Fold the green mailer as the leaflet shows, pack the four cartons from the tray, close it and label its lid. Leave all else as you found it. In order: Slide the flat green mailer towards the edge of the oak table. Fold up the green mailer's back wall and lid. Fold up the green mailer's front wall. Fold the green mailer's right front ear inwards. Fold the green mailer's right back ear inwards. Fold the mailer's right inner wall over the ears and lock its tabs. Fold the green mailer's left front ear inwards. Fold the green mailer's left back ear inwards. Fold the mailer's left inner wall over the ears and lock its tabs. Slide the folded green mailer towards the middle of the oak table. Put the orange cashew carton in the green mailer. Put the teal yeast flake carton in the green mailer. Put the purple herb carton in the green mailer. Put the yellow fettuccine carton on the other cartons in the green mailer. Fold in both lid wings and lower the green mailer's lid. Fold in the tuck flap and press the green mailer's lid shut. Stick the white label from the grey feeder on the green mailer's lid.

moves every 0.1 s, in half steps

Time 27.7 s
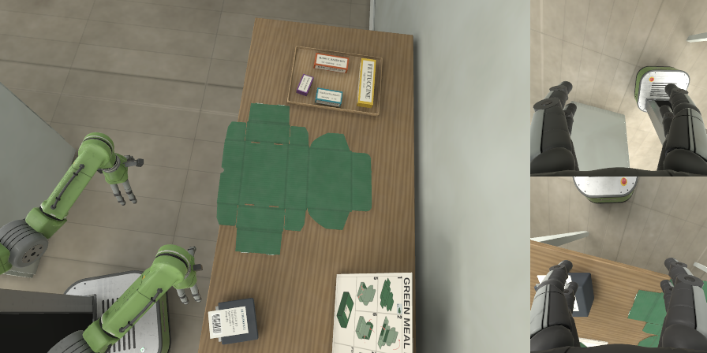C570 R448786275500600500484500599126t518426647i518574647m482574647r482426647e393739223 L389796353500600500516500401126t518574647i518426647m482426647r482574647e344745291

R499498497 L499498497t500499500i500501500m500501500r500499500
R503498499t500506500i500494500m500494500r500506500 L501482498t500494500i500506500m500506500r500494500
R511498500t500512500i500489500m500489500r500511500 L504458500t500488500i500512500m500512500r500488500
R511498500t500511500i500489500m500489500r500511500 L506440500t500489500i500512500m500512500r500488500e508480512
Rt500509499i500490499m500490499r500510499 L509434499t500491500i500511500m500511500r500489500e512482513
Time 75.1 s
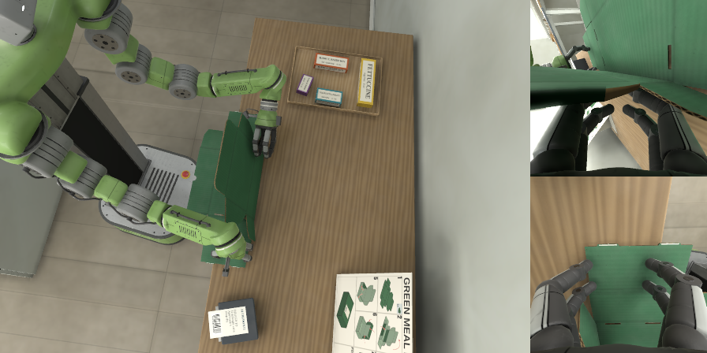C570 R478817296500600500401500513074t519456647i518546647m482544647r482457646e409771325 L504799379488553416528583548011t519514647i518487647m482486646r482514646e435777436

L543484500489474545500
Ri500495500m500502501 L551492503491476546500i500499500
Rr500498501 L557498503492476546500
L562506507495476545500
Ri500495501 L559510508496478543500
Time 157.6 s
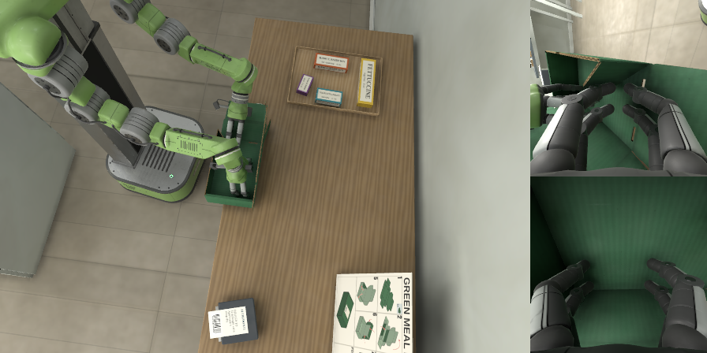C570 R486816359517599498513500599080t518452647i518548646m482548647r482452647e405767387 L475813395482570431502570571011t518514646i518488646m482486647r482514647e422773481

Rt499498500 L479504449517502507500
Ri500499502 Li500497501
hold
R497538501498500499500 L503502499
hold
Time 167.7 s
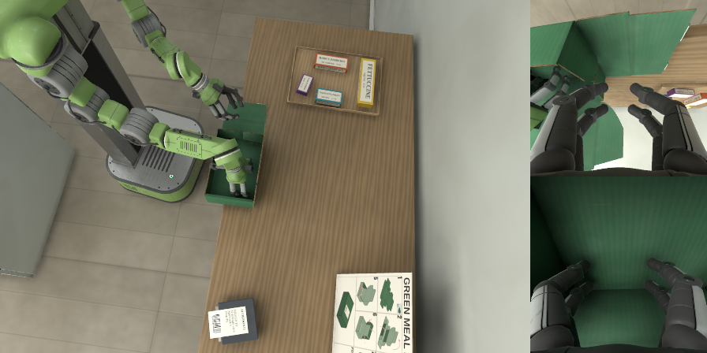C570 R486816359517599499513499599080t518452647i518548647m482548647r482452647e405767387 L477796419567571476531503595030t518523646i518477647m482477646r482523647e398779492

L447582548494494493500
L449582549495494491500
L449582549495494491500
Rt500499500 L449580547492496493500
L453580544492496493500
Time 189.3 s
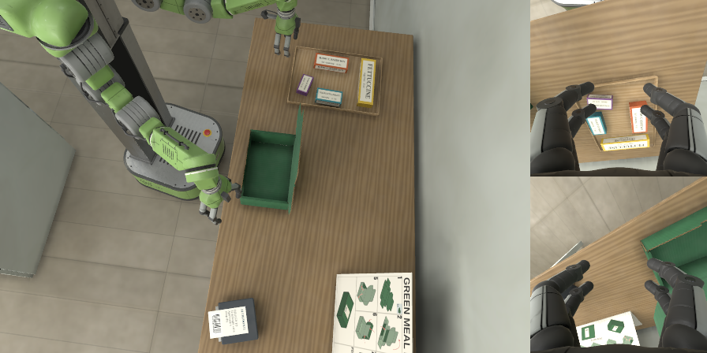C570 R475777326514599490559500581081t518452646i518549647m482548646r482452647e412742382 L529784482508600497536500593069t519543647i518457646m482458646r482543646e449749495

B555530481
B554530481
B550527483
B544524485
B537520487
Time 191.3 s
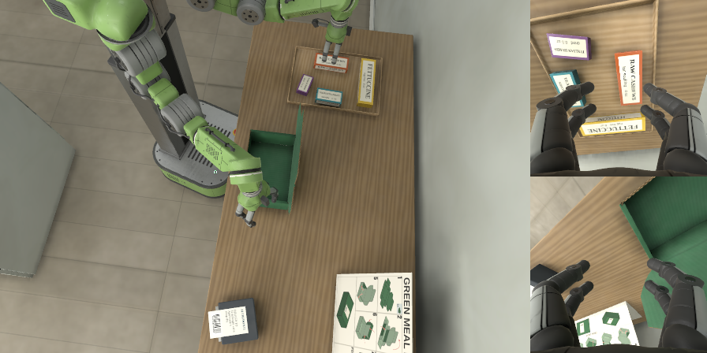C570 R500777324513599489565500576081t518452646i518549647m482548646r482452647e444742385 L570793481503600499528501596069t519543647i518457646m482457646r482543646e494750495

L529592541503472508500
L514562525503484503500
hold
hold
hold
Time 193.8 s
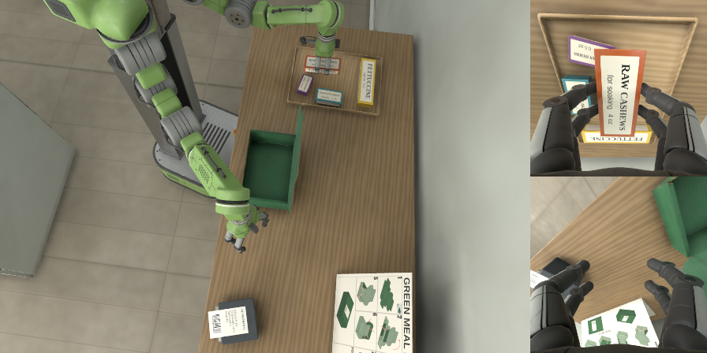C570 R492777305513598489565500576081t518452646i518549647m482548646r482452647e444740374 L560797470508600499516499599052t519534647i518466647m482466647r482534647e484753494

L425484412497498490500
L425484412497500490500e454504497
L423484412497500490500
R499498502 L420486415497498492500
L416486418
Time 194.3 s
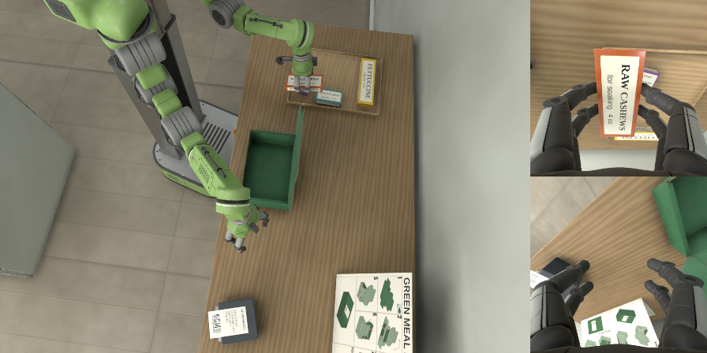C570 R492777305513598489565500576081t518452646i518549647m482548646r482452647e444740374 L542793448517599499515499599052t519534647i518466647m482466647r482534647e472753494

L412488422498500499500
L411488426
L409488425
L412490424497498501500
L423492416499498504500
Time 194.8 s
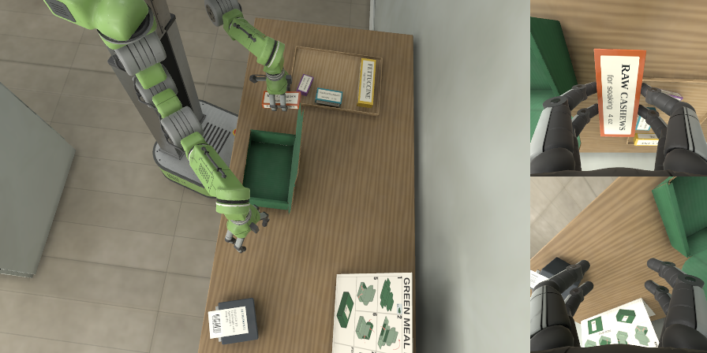C570 R492777305513598489565500576081t518452646i518549647m482548646r482452647e444740374 L518791426518598498514499599052t519534647i518466647m482466647r482534647e468750492

L439494405500498506500
L460496394499500508500
L479498389498500510500
L490500384499500513500
L494500384499502513500
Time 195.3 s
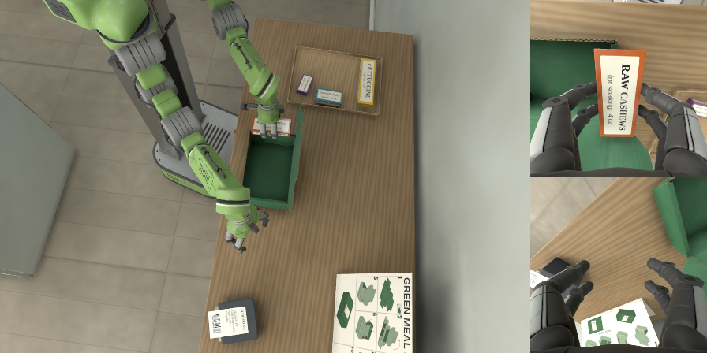C570 R492777305513598488565500576081t518452646i518549647m482548646r482452647e444740374 L510791398510600500513499599052t519534647i518466647m482466647r482534647e475744472

L494498386498502510500
L494498386498500510500
L494498386498500510500
L493498392498500510500
L495498431
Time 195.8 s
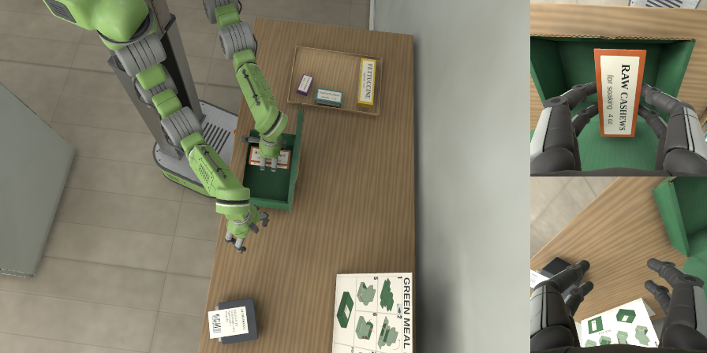C570 R492777305513598488565500576081t518452646i518549647m482548646r482452647e444740374 L509792370501600502513498599052t519534647i518466647m482466647r482534647e482733444

L498496473497500503500
hold
hold
hold
hold
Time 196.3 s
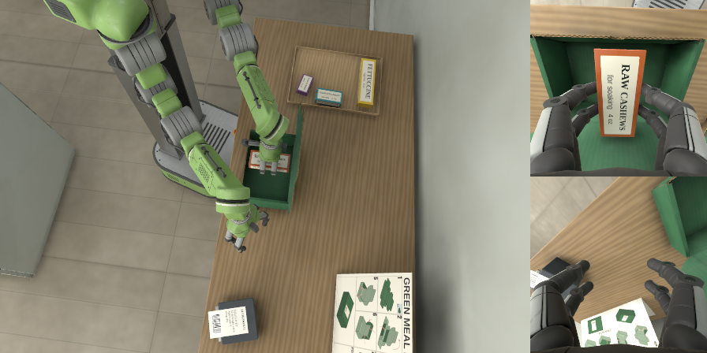C570 R492777305513598488565500576081t518452646i518549647m482548646r482452647e444740374 L509791369500600500514500599052t519534647i518466647m482466647r482534647e483732442

hold
R499500502 L501498503
R500498504
hold
hold
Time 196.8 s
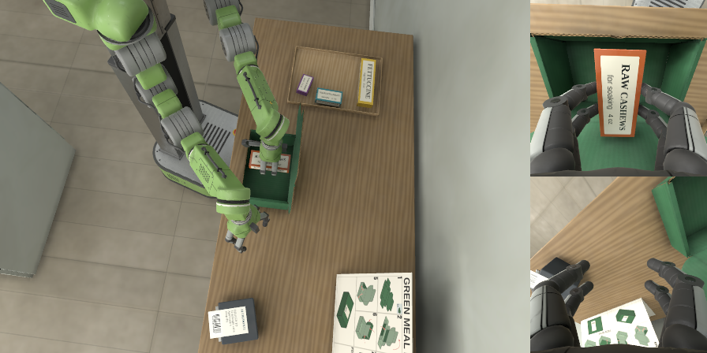C570 R492777305513598489565500576081t518452646i518549647m482548646r482452647e444740374 L509791369500600500514500599052t519534647i518466647m482466647r482534647e483732442

hold
L500534504
L500568504
L500590506
L501582503
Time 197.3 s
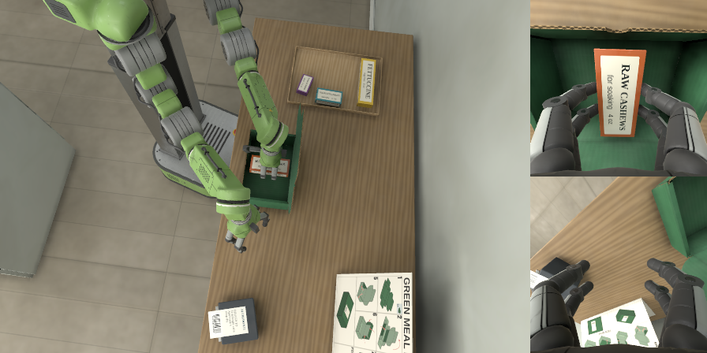C570 R492778305513598489565500576081t518452646i518549647m482548646r482452647e444740374 L509805369500600501513499599052t519534647i518466647m482466647r482534647e483737442

L499564504
L499540504
L497528503
L499524504
L499514502
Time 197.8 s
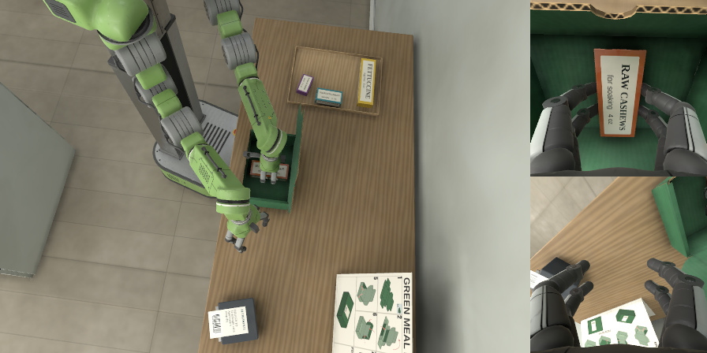C570 R492777305513598489565500576081t518452646i518549647m482548646r482452647e444740374 L509815369500600500514500599052t519534647i518466647m482466647r482534647e483742441

L499504502
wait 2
Lt500495499i500507499m500507499r500493499
Lt500501500i500501500m500501500r500500501
Li500499500m500499500r500501500
Lt500501500i500498500m500498500r500501500
Lt500502500i500498500m500498500r500502500
L499500504t500503500i500498500m500498500r500502500
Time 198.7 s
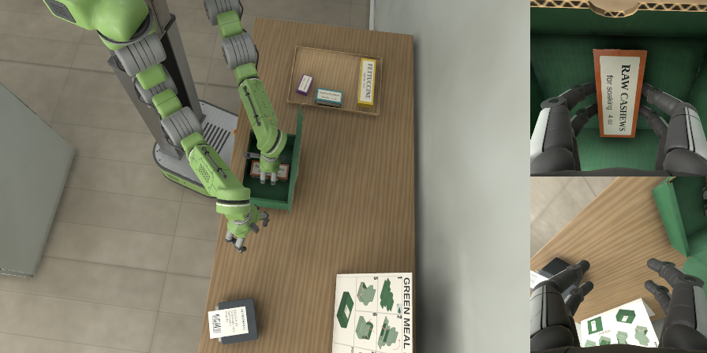C570 R492777305513598489565500576081t518452646i518549647m482548646r482452647e444740374 L509816369500600500514500599058t519537647i518463647m482463647r482537647e483742441

Lt500508500i500492500m500492500r500508500
Lt500512500i500487500m500487500r500513500
Lt500516500i500483500m500483500r500517500
Lt500517500i500482500m500482500r500518500
Lt500515500i500485500m500485500r500515500
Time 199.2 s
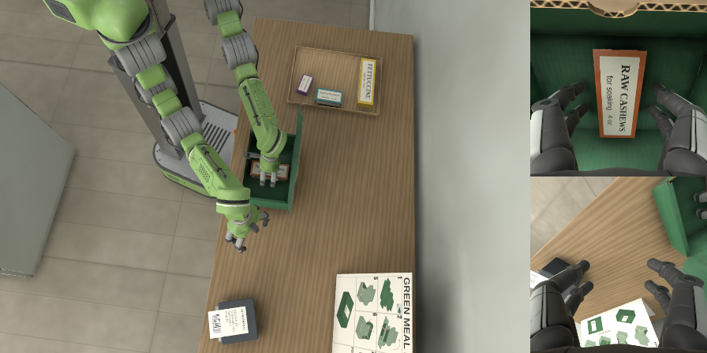C570 R492777305513598489565500576081t518452646i518549647m482548646r482452647e444740374 L509816369500600500514500599099t519558647i518443647m482443647r482557647e483742441

hold
Lr500505499
hold
hold
hold
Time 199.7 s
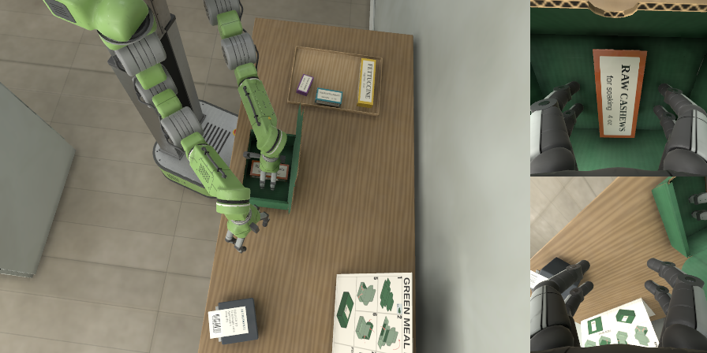C570 R492777305513598489565500576081t518452646i518549647m482548646r482452647e444740374 L509816369500600500514500599111t519564647i518437647m482437647r482564647e483742441

L499474502
L499432502
L499402513
L499396534501502498500
L503420563500500494500
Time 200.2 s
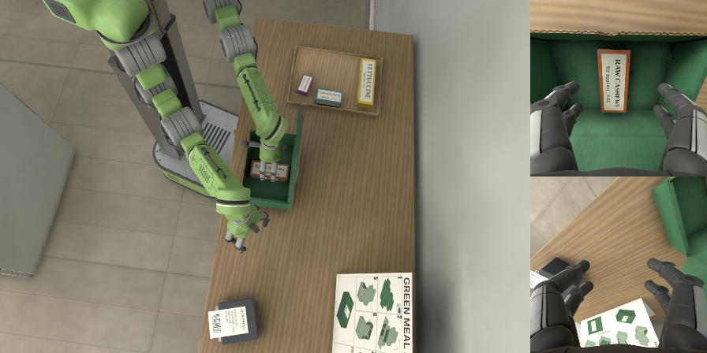C570 R492778305513598489565500576081t518452646i518549647m482548646r482452647e444740374 L509797373501600499514500599111t519564647i518437647m482437647r482564646e482737445

L504454592499500491500
L503482611499500491500
L503492617502500490500e473534597
L504496615502500490500
L504498615502500490500
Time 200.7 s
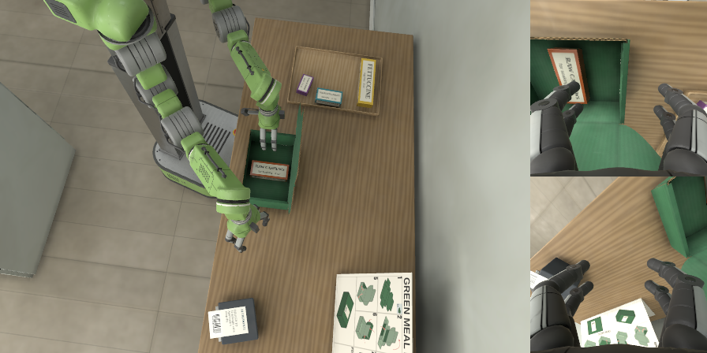C570 R492777305513598489565500576081t518452646i518549647m482548646r482452647e445740374 L511793400510599498514501599112t519564647i518437647m482437647r482564646e476743469

L508498615499498491500
L512500617499492491500
L527500612495480496500
L548504603491462501500
L569506592486444507500
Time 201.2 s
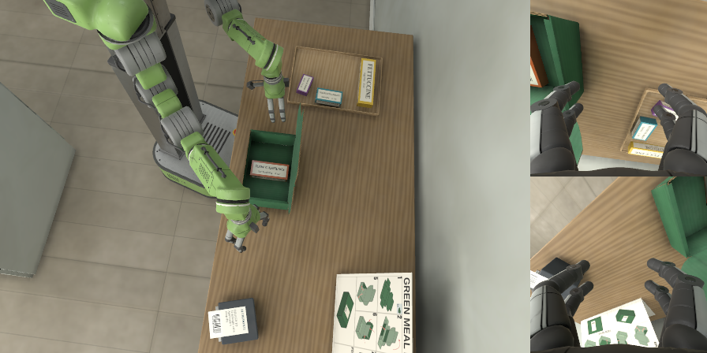C570 R492777305513598489565500576081t518452646i518549647m482548646r482452647e445740374 L518793427514599494496506600112t519564647i518437647m482437647r482564646e468749492

L581510584485434511500
L586508575481428514500
L590508572481426514500
L594508563481426516500
L598510547484426519500
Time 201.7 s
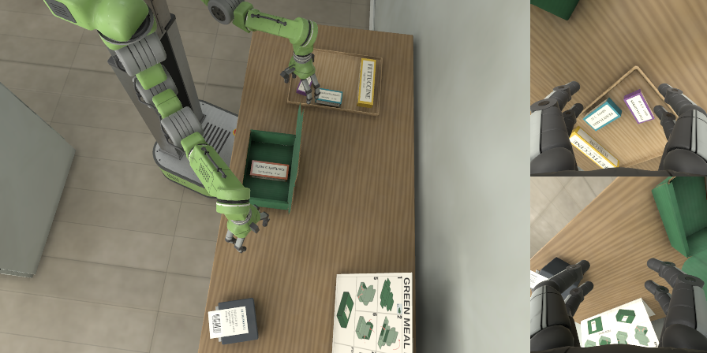C570 R492777305513598489565500576081t518452646i518549647m482548646r482452647e445740374 L541796444507599484436516575112t519564647i518437647m482437647r482564646e472749495

L605510529487426523500
L609508513490426526500
L605518505490432526500
L592536502490440524500
L564538502493456517500
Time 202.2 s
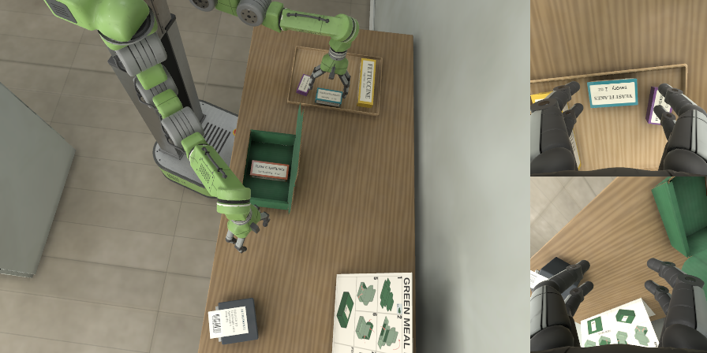C570 R493778305513598489565500576081t518452646i518549647m482548646r482452647e445740374 L564800446496597477404503529112t519564647i518437647m482437647r482564646e495744488

L530520501497478507500
Le507540498
hold
hold
hold
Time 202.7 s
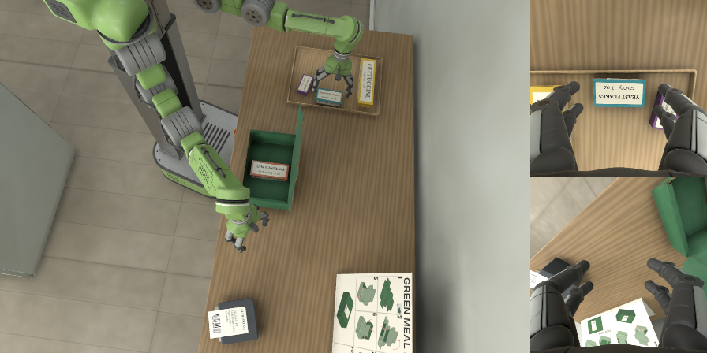C570 R492777305513598489565500576081t518452646i518549647m482548646r482452647e444740374 L568803446495597475402500519112t519564647i518437647m482437647r482564646e499744488

hold
L500500500
L498500499
hold
hold
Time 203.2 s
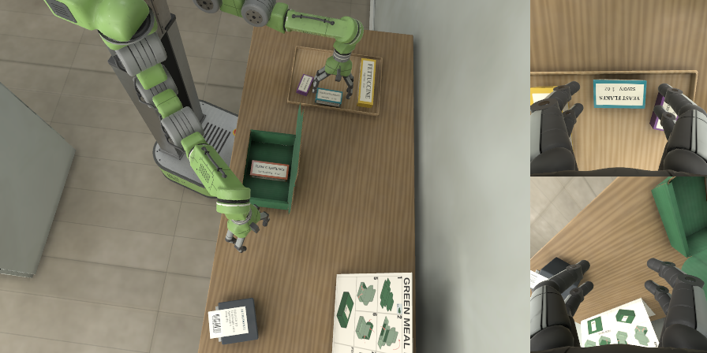C570 R492777305513598489565500576081t518452646i518549647m482548646r482452647e444740374 L568803446495597475402500520112t519564647i518437647m482437647r482564646e499744488

hold
L499520504498500499500e499500502
L498542506
L495556507
L497552503
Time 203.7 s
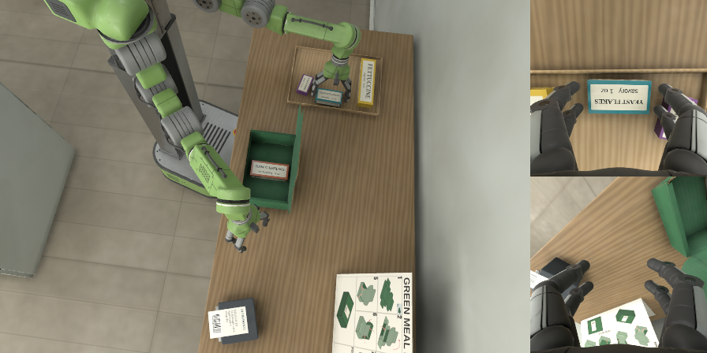C570 R492777305513598489565500576081t518452646i518549647m482548646r482452647e444740374 L568810446495597474402500520112t519564647i518437647m482437647r482564646e499746488

L499532502
L499510502
hold
hold
hold
hold
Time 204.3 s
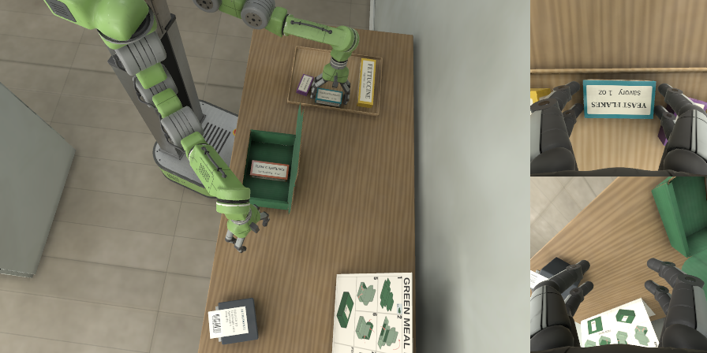C570 R492777305513598489565500576081t518452646i518549647m482548646r482452647e444740374 L568814446495597475402500520112t519564647i518437647m482437647r482564646e498748488

L499498502
hold
L497496503
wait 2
L499500502t500496500i500502500m500502500r500497500
Lt500494500i500504500m500504500r500495500
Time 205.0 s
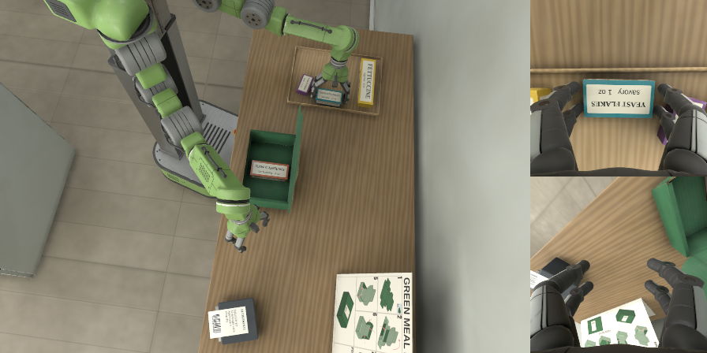C570 R492777305513598489565500576081t518452646i518549647m482548646r482452647e444740374 L568814446495597475402500520108t519562647i518438647m482438647r482563646e498747488

Lr500495500
Li500504500m500504500r500495500
Lt500498500i500504500m500504500r500494500
Li500504500m500504500r500494500
Lt500498500i500504500m500504500r500494500
Lt500497500i500499500m500499500r500500501
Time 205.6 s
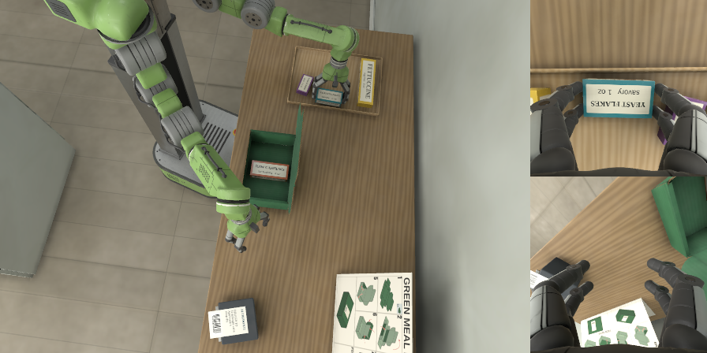C570 R492777305513598489565500576081t518452646i518549647m482548646r482452647e444740374 L568814446495597475402500520098t519557647i518443647m482443647r482556646e498747488

Lt500497500
Lt500499501i500505501m500505501r500494501
Lt500496501i500513501m500513501r500487501
Lt500491501i500520501m500519501r500481500
Lt500490500r500481500
Lt500490500i500516500
Lr500481500
hold
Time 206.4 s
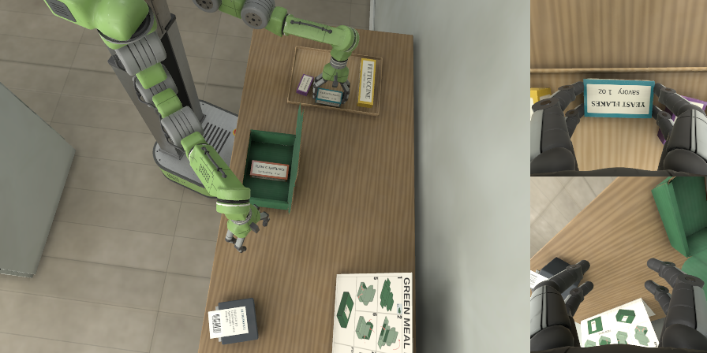C570 R492777305513598489565500576081t518452646i518549647m482548646r482452647e444740374 L568814446495597474402500520093t519555647i518445647m482445647r482554647e498747488

L497492501
L496454500
L487418501499498497500
Re503498499 L459410501499498491500e450492512
L424428502499498487500
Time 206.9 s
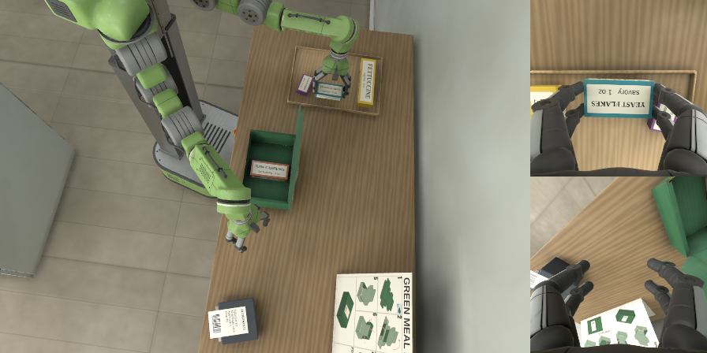C570 R493778305513598489565500576081t518452646i518549647m482548646r482452647e444740374 L565802446498597474402503519093t519555647i518445647m482445647r482554647e493744489

L399452501498498484500
L391464498498498484500
L389476486497498486500
L393480471497498490500
L400486454498498495500
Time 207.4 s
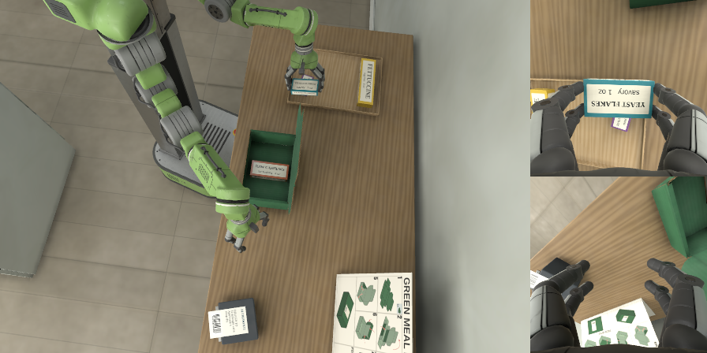C570 R492777305513598489565500576081t518452646i518549647m482548646r482452647e444740374 L539792443512595472403517516093t519555647i518445647m482445647r482554647e467750498

L408488440
L411490432499498502500
L412492429
L421494423499498504500
L433494413499498504500
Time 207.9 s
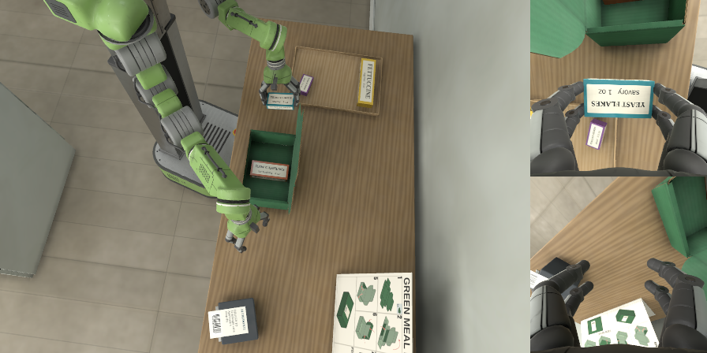C570 R492777305513598489565500576081t518452646i518549647m482548646r482452647e445740374 L519790428514595473403518515093t519555647i518445647m482445647r482554647e462751501

L455496403500498506500
L473498395499500508500
L486500389499500508500
L490500389499500508500
L491500391499500508500
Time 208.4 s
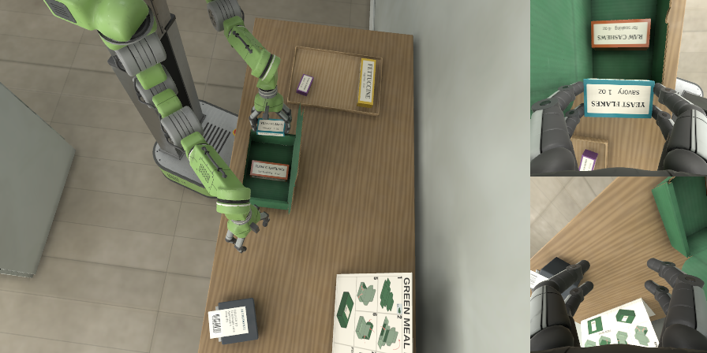C570 R492778305513598488565500576081t518452646i518549647m482548646r482452647e445740374 L510790398508596474402512513093t519555647i518445647m482445647r482554647e472748483

L491498391499500508500
L491500391499500508500
L491500391499500508500
L492500389499500508500
L492498389498500506500
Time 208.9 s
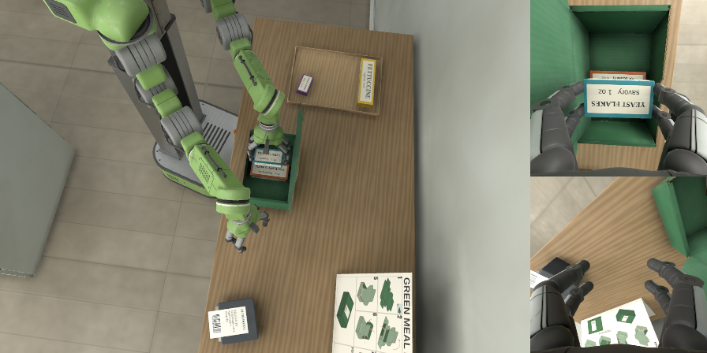C570 R492777305513598488565500576081t518452646i518549647m482548646r482452647e444740374 L507791370501597475401504513093t519555647i518445647m482445647r482554647e479741457

L491498391498500506500
L493500398498500506500
L495498436
L499498476497500501500
hold
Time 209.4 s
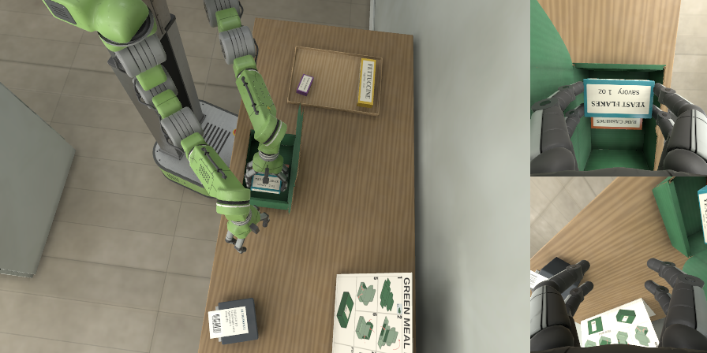C570 R492778305513598489565500576081t518452646i518549647m482548646r482452647e444740374 L506791350497597475401500513093t519555647i518445647m482445647r482554647e483732439

hold
hold
L501498503
hold
L501498503
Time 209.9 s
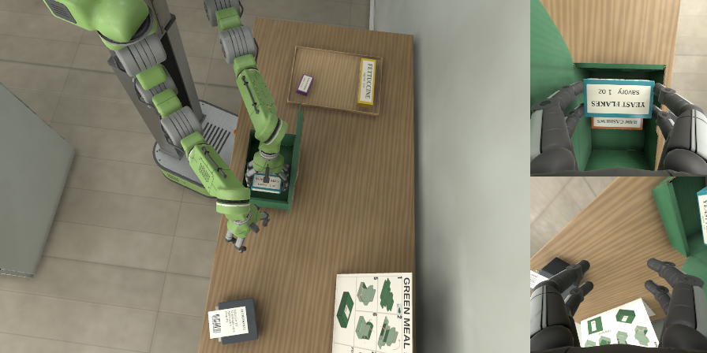C570 R492778305513598489565500576081t518452646i518549647m482548646r482452647e444740374 L506791350497597475401501513093t519555647i518445647m482445647r482554647e483732440

hold
hold
hold
L499534504499500502500
L499570502
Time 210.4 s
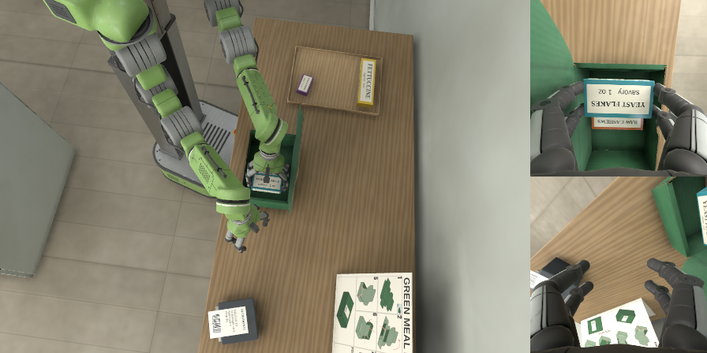C570 R492777305513598489565500576081t518452646i518549647m482548646r482452647e444740374 L506793350497597474401500514093t519555647i518445647m482445647r482554647e483733440

L499590504
L499582502
L499564504
L499540504
L499526504
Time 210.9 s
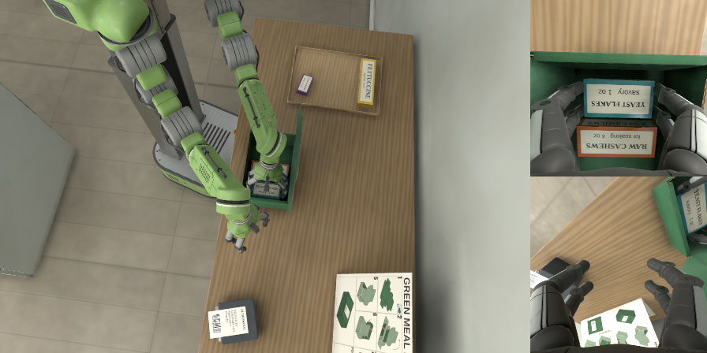C570 R492778305513598489565500576081t518452646i518549647m482548646r482452647e444740374 L506812350496597474401500513093t519555647i518445647m482445647r482554647e484739439

L499526504
L499514502
L499504502
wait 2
Lt500495501i500508501m500508501r500490501
Lt500501500i500500501m500500501r500500501
Li500499500m500499500r500501500
Lt500501500i500499500m500499500r500501500
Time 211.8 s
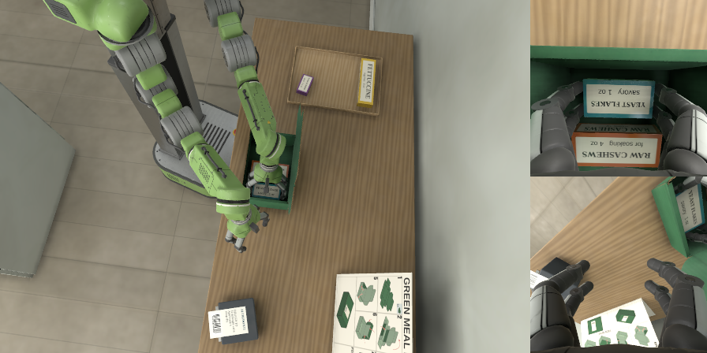C570 R492777305513598489565500576081t518452646i518549647m482548646r482452647e444740374 L506815350496597474401500513097t519556647i518443647m482443647r482556647e484740438

Lt500502500i500499500m500498500r500501500
Lt500503500i500498500m500498500r500502500
Lt500505500i500495500m500495500r500505500
Lt500503500i500496500m500494500r500504500
Lm500494499
Lm500497499
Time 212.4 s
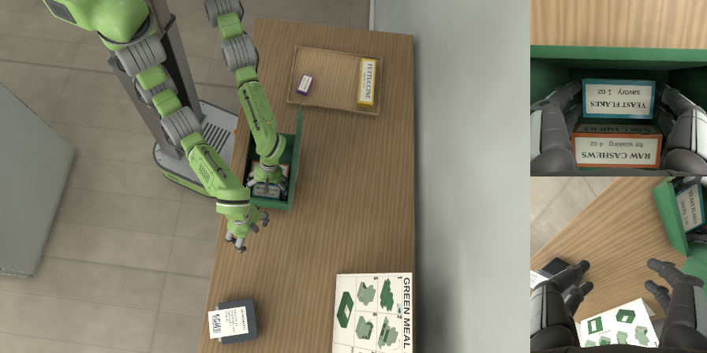C570 R492777305513598489565500576081t518452646i518549647m482548646r482452647e444740374 L506815350496597474401500513107t519561647i518439647m482437647r482561647e484740438

L499486504m500500499
L499466504m500502500e501500503
L499448502m500502500e500498504
L499444504e499492502
L499452502m500501500e501486498
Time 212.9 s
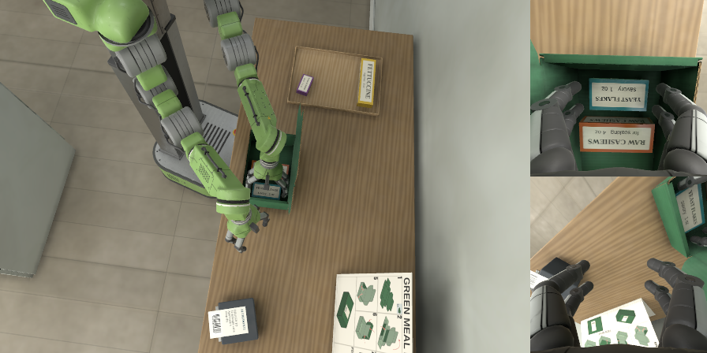C570 R492777305513598489565500576081t518452646i518549647m482548646r482452647e444740374 L506807350496596474401500513107t519561647i518438647m482438647r482561647e483740440

hold
L499494504
hold
hold
L499462519t500495500i500504500m500505500r500496500
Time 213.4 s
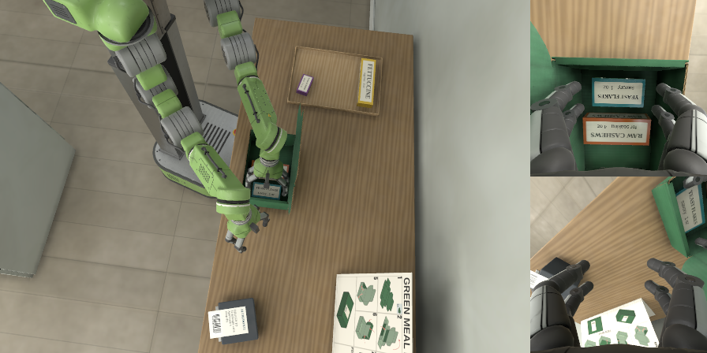C570 R492778305513598489565500576081t518452646i518549647m482548646r482452647e444740374 L506804350496597474401500513107t519561647i518439647m482438647r482561647e483739440

L499430540499502497500
L501436574498500495500m500505500
L503470602500500494500t500498500i500504500m500505500r500496500
L503492617500500494500i500504500r500496500
L502496619500500494500t500498500m500502500
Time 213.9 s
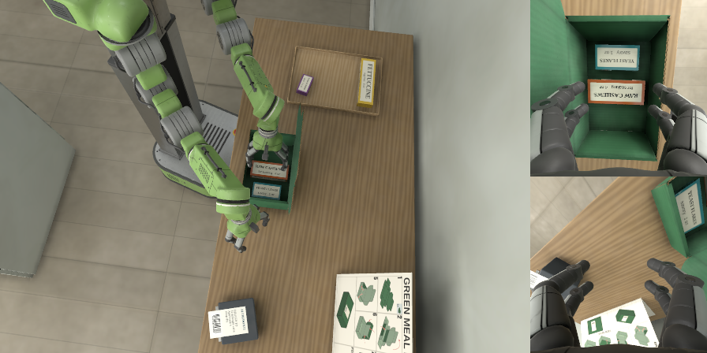C570 R492777305513598489565500576081t518452646i518549647m482548646r482452647e444740374 L507793372501596472401505514095t519556647i518445647m482446646r482555647e479744457

L502498619501500492500t500501500m500503500
Re501498498 L503498617501500492500t500496500i500508500m500509500r500492500e473532597
L502498619500500494500t500501500i500501500m500501500r500499500
L504498620500500494500t500495500i500506500m500505501r500494500
L504496620501500492500t500500499i500497500m500495500r500504500
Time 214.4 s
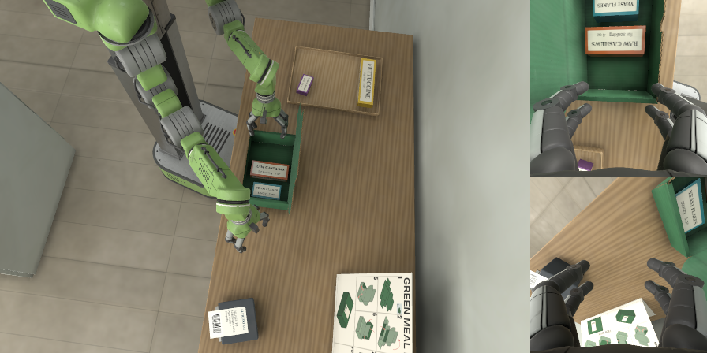C570 R492777305513599489565500576081t518452646i518549647m482548646r482452647e444740374 L508793398507596471402511514089t519554647i518449647m482450647r482551647e471751484

L503498617503498493500
L508500617502494494500t500502500
L515502615503486497500
L535504608505466504500
L554506597507446509500
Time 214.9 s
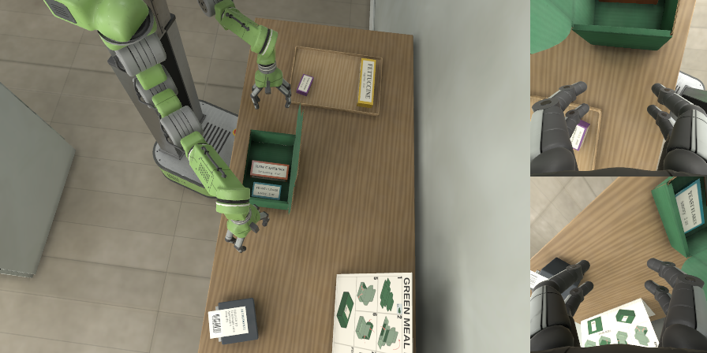C570 R492777305513598489565500576081t518452646i518549647m482548646r482452647e444740374 L513793429513596475401513498092t519554647i518447647m482446647r482554647e460752504

L568510583509430514500
L574512574510422517500
L578512569512420518500
L578512569510420517500
L579512572510418517500
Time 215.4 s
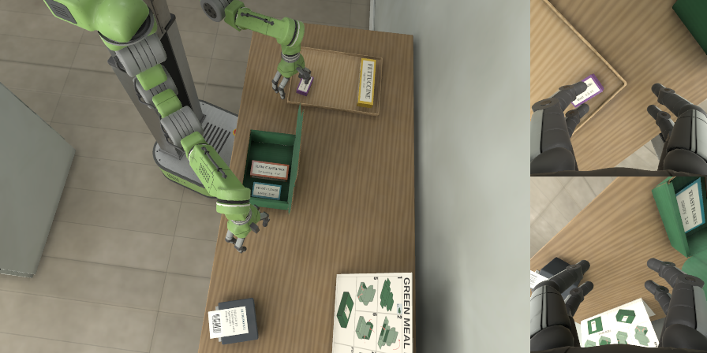C570 R492778305513598489565500576081t518452646i518549647m482548646r482452647e444740374 L532796447509599491422501437092t519554647i518447647m482446647r482554647e465751499

L577514571510420517500
L569528564509428514500
L559542553508440512500
L534534533506462507500
L514514514
